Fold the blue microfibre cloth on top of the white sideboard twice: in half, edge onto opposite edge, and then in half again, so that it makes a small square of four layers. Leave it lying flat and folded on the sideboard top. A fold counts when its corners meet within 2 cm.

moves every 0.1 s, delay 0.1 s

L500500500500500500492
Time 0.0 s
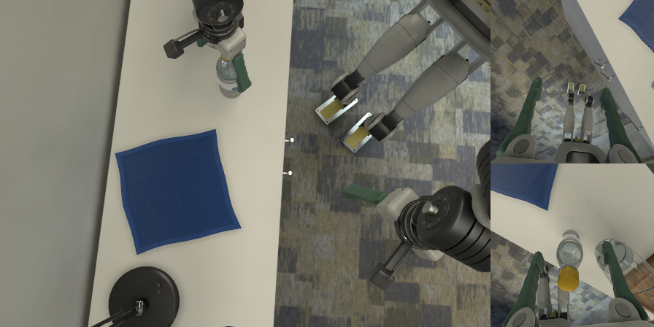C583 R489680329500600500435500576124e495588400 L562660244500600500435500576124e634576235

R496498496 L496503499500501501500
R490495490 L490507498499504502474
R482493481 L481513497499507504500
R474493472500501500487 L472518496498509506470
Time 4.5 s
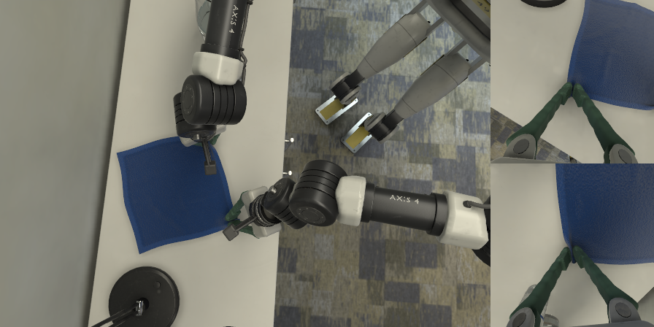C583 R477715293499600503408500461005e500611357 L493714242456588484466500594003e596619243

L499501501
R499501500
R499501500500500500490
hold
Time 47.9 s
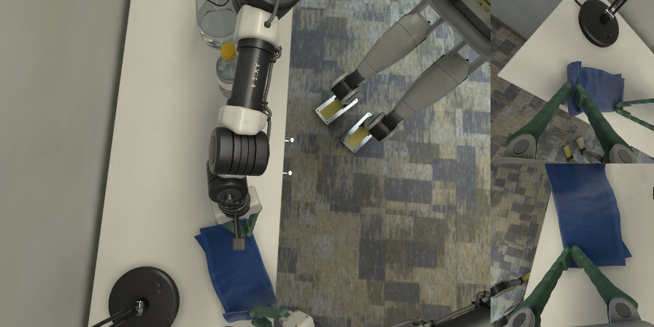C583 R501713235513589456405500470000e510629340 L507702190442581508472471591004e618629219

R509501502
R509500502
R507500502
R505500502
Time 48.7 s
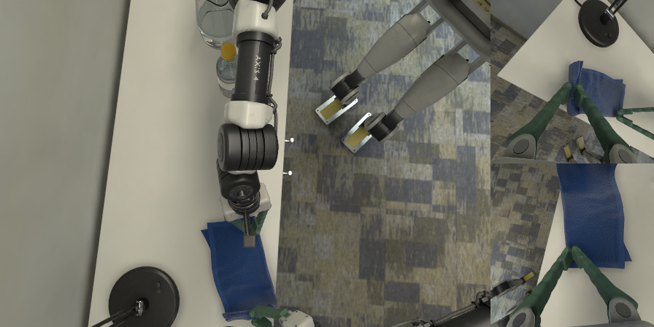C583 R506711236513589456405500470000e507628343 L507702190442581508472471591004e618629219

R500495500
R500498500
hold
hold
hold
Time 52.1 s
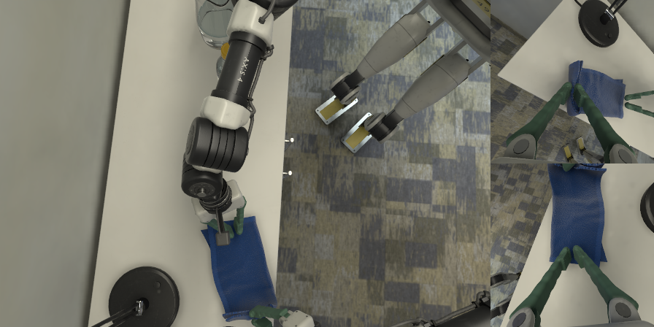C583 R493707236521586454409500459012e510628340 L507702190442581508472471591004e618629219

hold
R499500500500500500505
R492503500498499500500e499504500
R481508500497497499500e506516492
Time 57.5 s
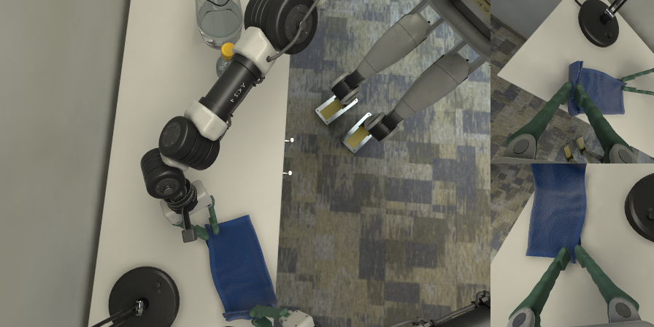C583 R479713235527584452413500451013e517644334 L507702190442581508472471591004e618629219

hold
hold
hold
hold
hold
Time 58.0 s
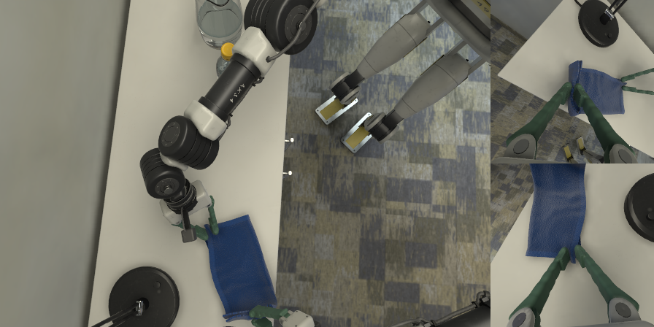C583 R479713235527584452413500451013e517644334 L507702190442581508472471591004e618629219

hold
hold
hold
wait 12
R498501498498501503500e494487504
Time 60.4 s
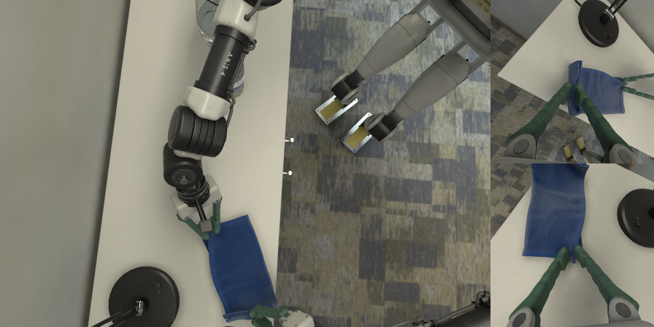C583 R480713235513582444414481452013e505631345 L507702190442581508472471591004e618629219

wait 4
R500500500500500500497
hold
hold
hold
R499500500500500500497
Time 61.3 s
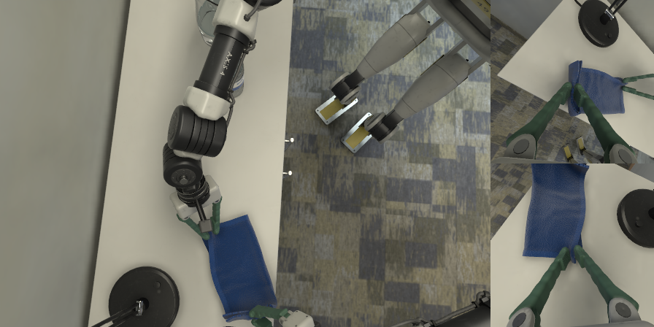C583 R480712235513582444414481452010e505631346 L507702190442581508472471591004e618629219

hold
R500500500
R500499500
R500498500
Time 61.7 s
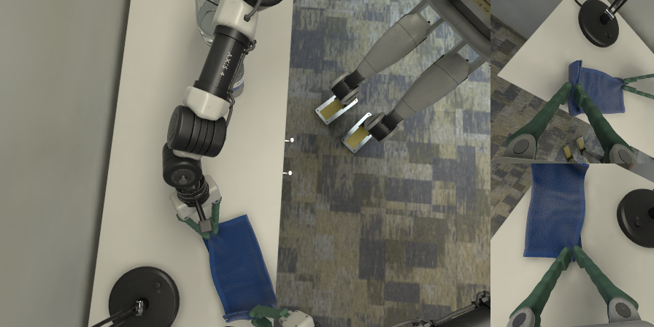C583 R479712235513582444414481452005e505631345 L507702190442581508472471591004e618629219

hold
R500499500
R500499500
hold
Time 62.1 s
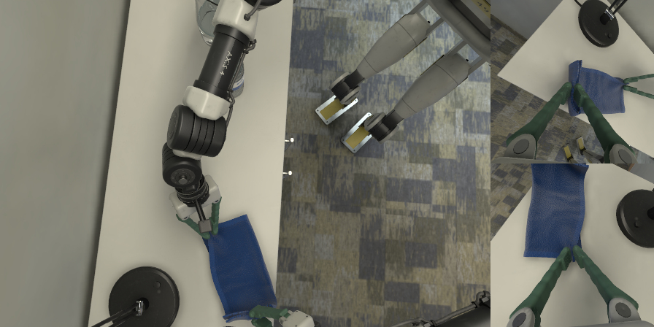C583 R479712235513582444414481452005e505630346 L507702190442581508472471591004e618629219

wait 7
R500497500
R500494500
R500492500
R500491500
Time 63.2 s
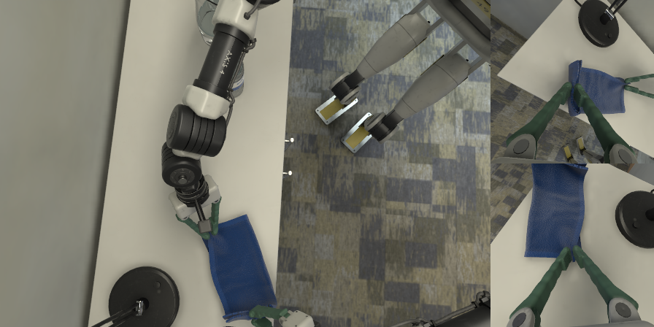C583 R479710235513582444414481452005e505629346 L507702190442581508472471591004e618629219

R500490500
R500490500
R500492500
R500495500
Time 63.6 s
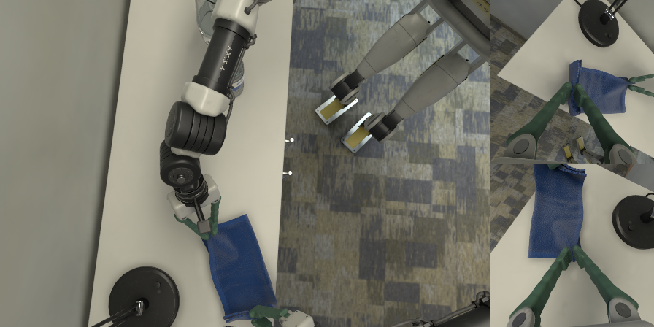C583 R479706235513582444414481452005e505627346 L507702190442581508472471591004e618629219

hold
hold
hold
hold
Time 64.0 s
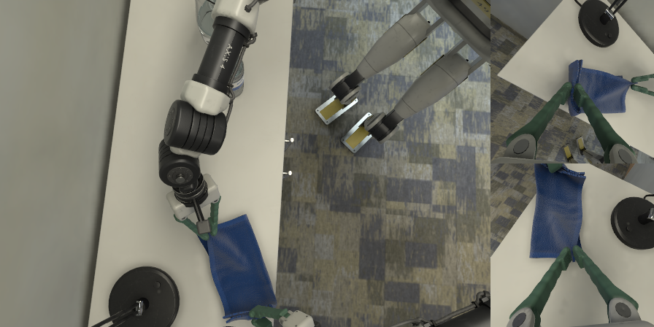C583 R479705235513582444414481452005e505626346 L507702190442581508472471591004e618629219

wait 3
R499498499
R497497498
R496497498
R496500497
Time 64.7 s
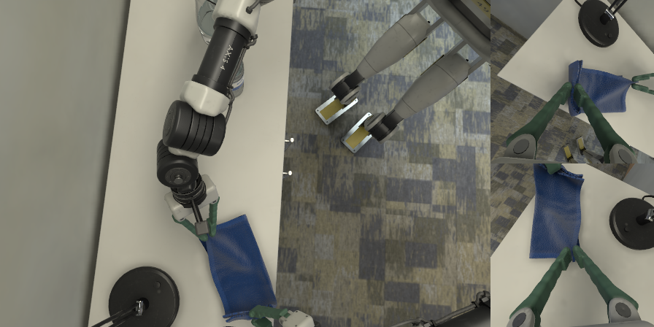C583 R478704234513582444414481452005e506627345 L507702190442581508472471591004e618629219

R496503497
R496505498
R497507498
R498508498
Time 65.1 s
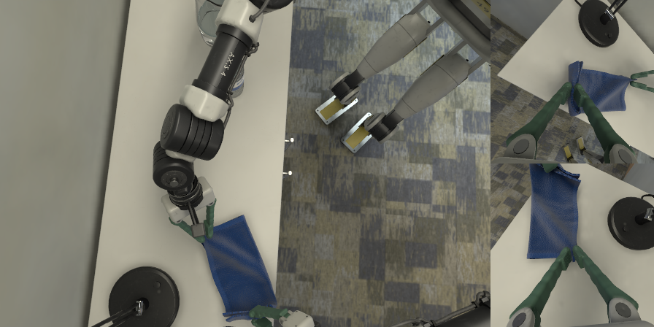C583 R477706233513582445414481452005e508629342 L507702190442581508472471591004e618629219

R499508499
R500507500
R500504500
R499501500
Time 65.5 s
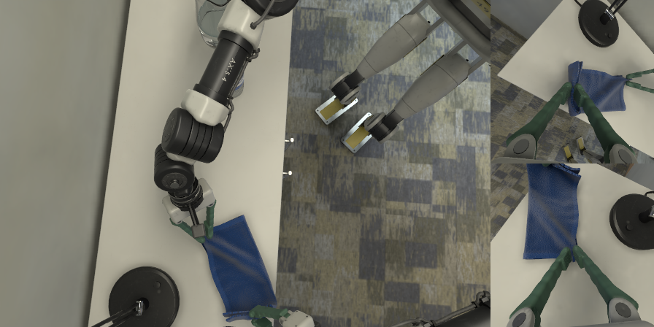C583 R477709233513582445414481452005e508631342 L507702190442581508472471591004e618629219

hold
hold
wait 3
R500502500
R500504500500500500513
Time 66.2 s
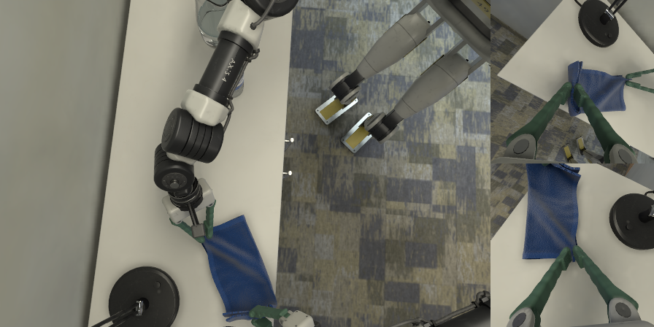C583 R476709233513582444414481452005e508631342 L507702190442581508472471591004e618629219

R498503499
R496500498500500500529
R496497498
R496494497500500500509
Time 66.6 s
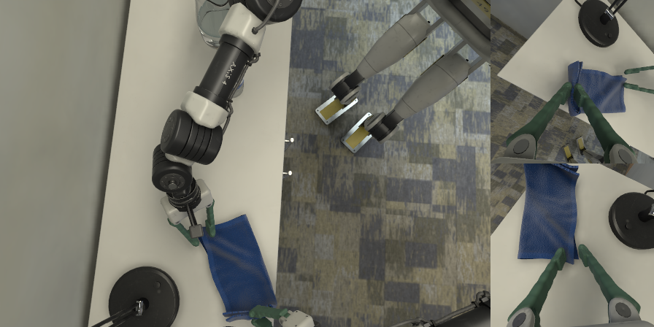C583 R475709232513582444414481452035e510633340 L507702190442581508472471591004e618629219

R496490499
R496487503
R497486508503502496500
R498487513505504492500
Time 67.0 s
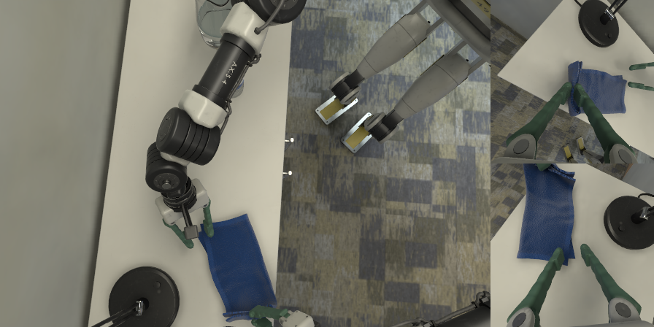C583 R473704233514583446413484453037e511631339 L507702190442581508472471591004e619629219

R501489519507506490500
R502490524507507489500 L500500500
R504493526505506492500
R506495526503505497500e474482531
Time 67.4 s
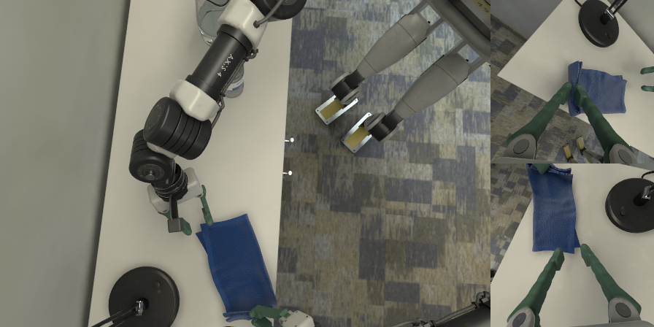C583 R474700243521585451408500461037e508627343 L507702190442581509472471591004e618629219

R508496526501504500500e469489539
R509496525500504501500e469496542
R508497521e477499534
R506499515501502500500
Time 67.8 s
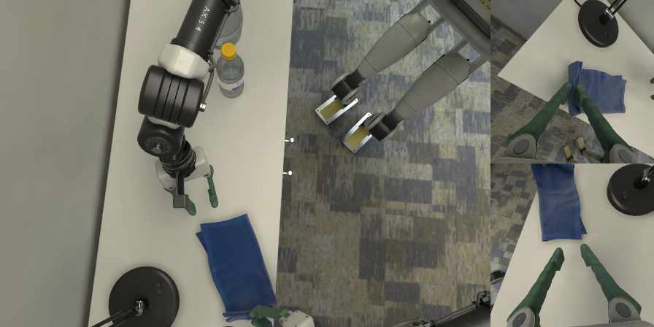C583 R477698252517585450406499466037e497624356 L507702190442581508472471591004e618628219

R504500509 L501501499
hold
hold
hold
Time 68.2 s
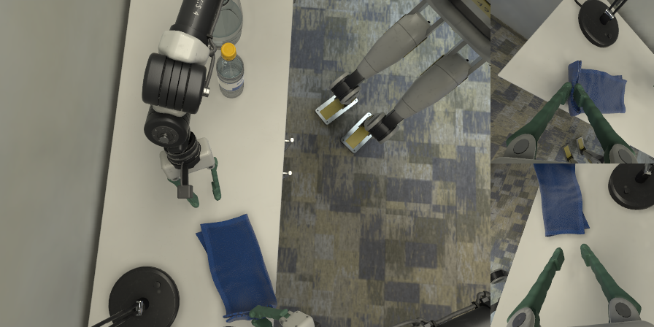C583 R479698255517585451405500468037e494623363 L507702190442581509472471591004e618629219

hold
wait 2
L500500500
R500500499
R500501496500501500500 L499497503
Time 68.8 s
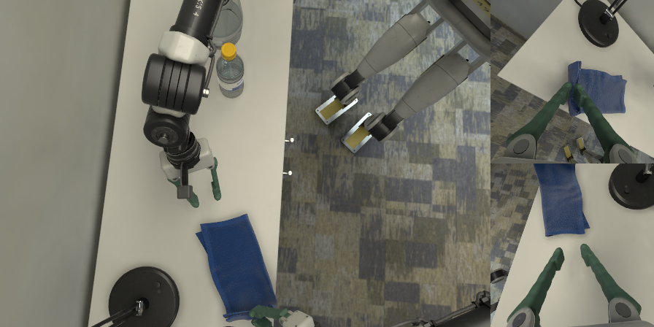C583 R479698255517585451405500468037e494623363 L507702190442581508472471591004e618629219

R500503493499502500495 L498494506499500500500
R500506488499504500500 L497491509498500500500
R499508484499506500495 L496490512497500501500
R498510481499506500500 L495489515497500501500
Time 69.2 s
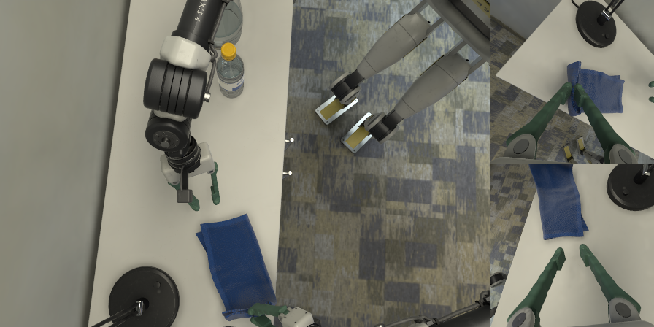C583 R478700251515585449404500472031e495626359 L506699193442581507472473592004e620627218

R498510480499505500500 L495489516497499501500
R498511480499505500500 L494490516497499500500
R499512481499504500500 L494492517497500499500e497488504
R498512483499503500500 L494495516496500498500e494488505
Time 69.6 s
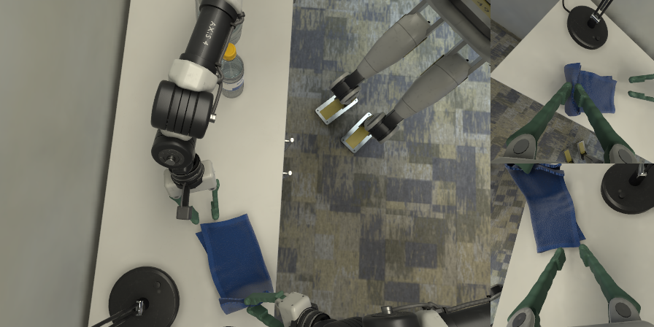C583 R478705243511584447402500479031e501630350 L504695200441581502471477593004e621623218

R498511485499503500500 L495496514497499498500e494493504
R499508489 L497497510498499499500
R500505492 L498497507
L499499504499500500500
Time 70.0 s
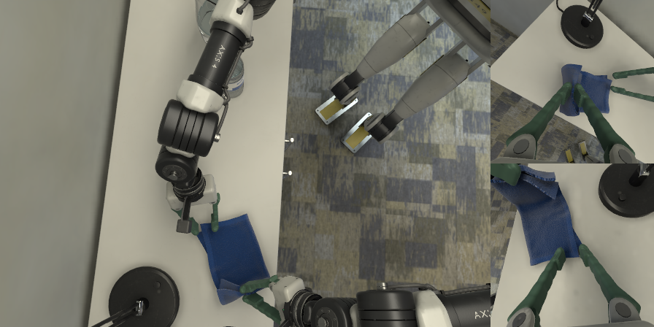C583 R477709237510584446402500482031e505634344 L502693205443582498470481594004e619621219

hold
hold
hold
hold
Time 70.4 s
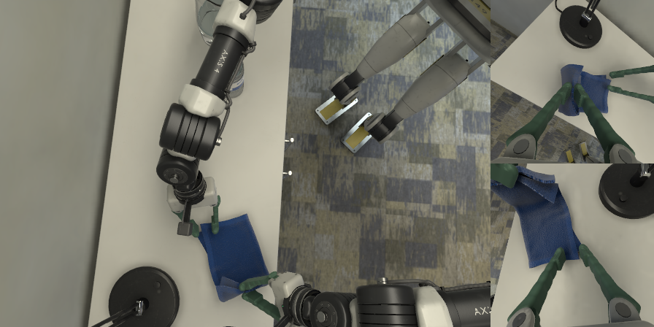C583 R477709236510584446402500482031e505634344 L502693206443582498470482594004e619621219

hold
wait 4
R500501500
R500504500
R500507500
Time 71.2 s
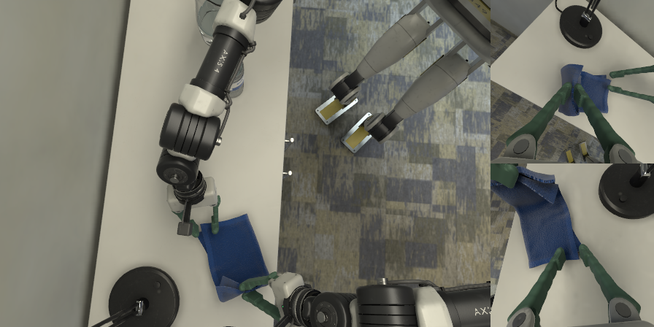C583 R477710236510584446402500482031e505634344 L502693206443582498470482594004e619621219

R500508499
R500506499
R500504500
R500502500500501500494
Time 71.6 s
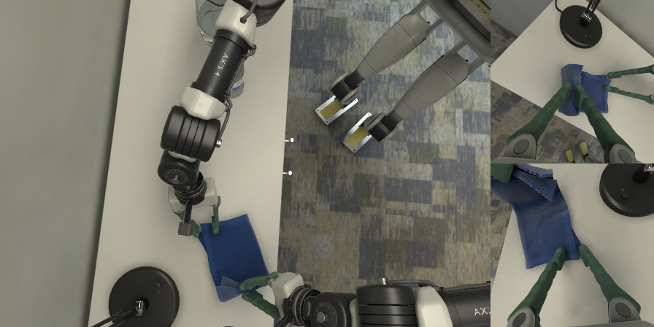C583 R477712236510584446402500482031e506636344 L502693206443582498470482594004e619621219

R501501501
R502500501500500500488
R503500501
R504501500500500500494
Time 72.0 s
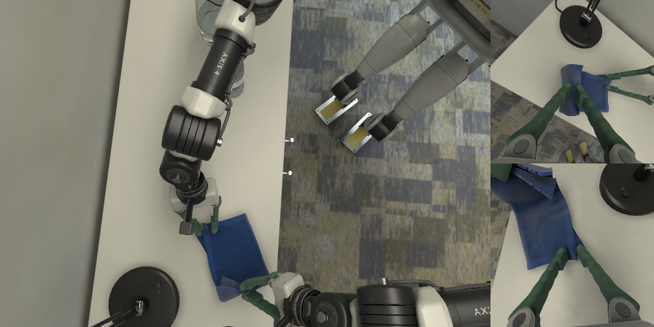C583 R478713236509584446401500483019e505636345 L502693206443582498470482594004e619621219

R503501500
R503501501500500500496
R503500501
R503500500500500500497
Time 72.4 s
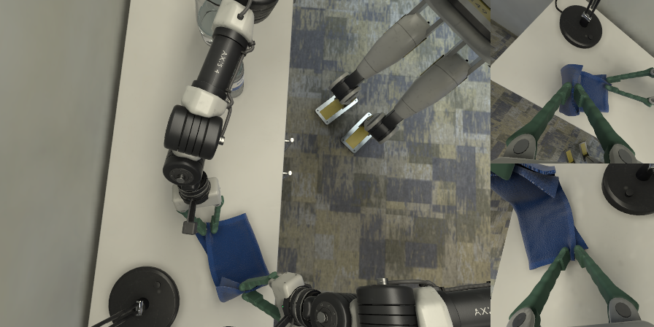C583 R479713237509584446401500483009e503636346 L502693206443582498470482594004e619621219

R503501500
R503501500
hold
hold
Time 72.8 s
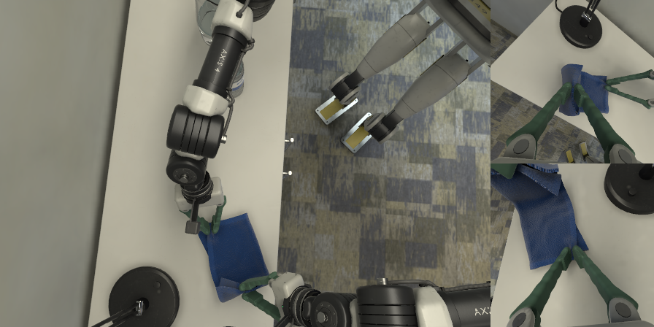C583 R480713237509584446401500483003e503636347 L502693206443582498470482594004e619621219

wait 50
R500499500
hold
hold
hold
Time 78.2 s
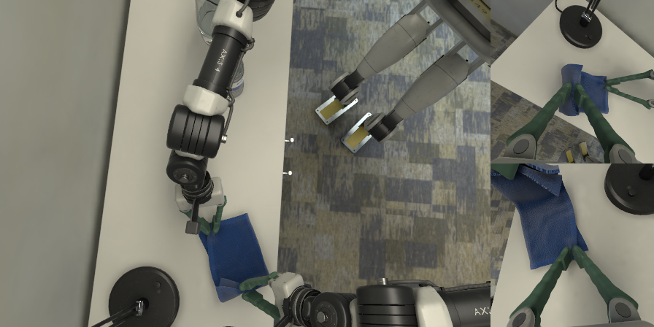C583 R480713237509584446401500483003e503636347 L502693206443582498470482594004e619621219

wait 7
R501495500500499500500
R502490500
R503484500500498500500
R505480501500497500500
R508476500500496500500
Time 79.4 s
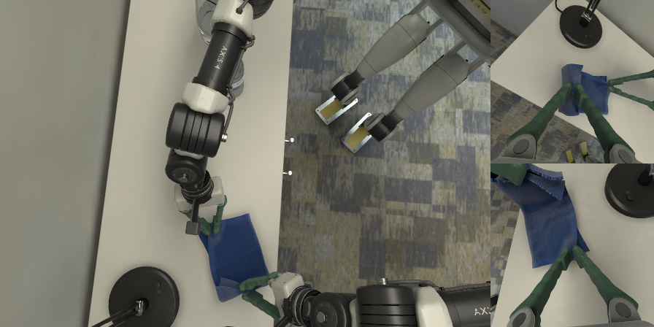C583 R481709237510584446402500481003e503633347 L502693206443582498470482594004e619621219

R510476500500495500500
R512478501500494500500
R513481501500494500500
R511486501501496499500
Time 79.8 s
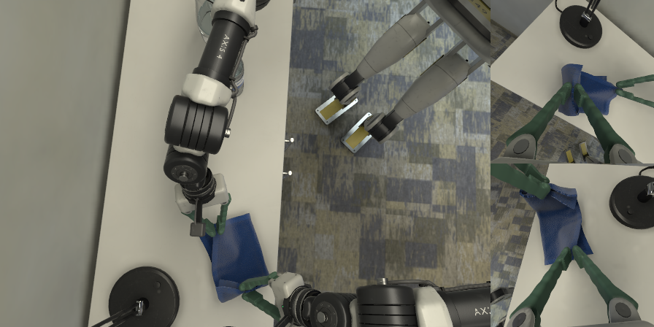C583 R485699237514584447403499474003e503627347 L502693206443582498470482594004e619621219

R508491500501497500500
R504496500500498500500
hold
hold
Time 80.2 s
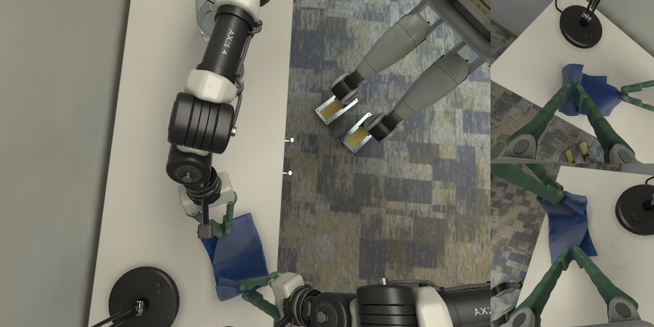C583 R489694237517584448405500469003e504624347 L502693206443582498470482594004e619621219

hold
hold
hold
hold
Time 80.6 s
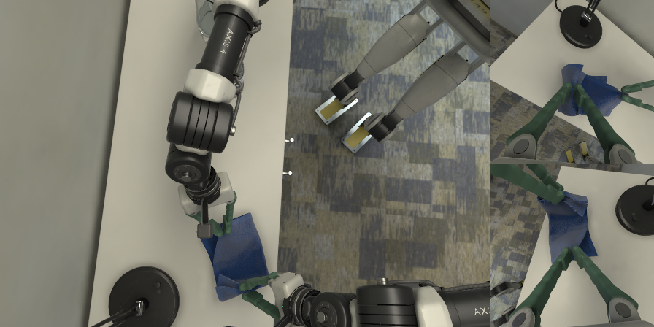C583 R489694237517584448405500469003e504624347 L502693206443582497470482594004e619621219

hold
hold
hold
hold
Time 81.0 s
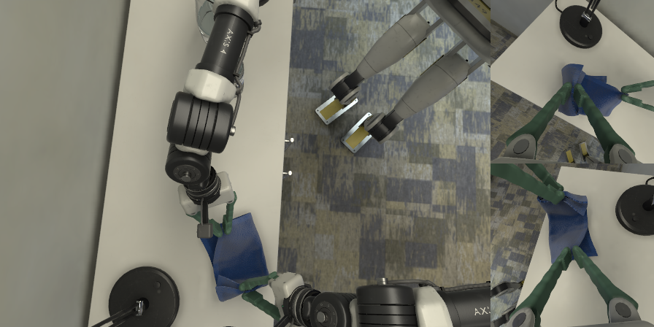C583 R489694237517584448405500469003e504625347 L502693206443582497470482594004e619621219

hold
hold
hold
hold
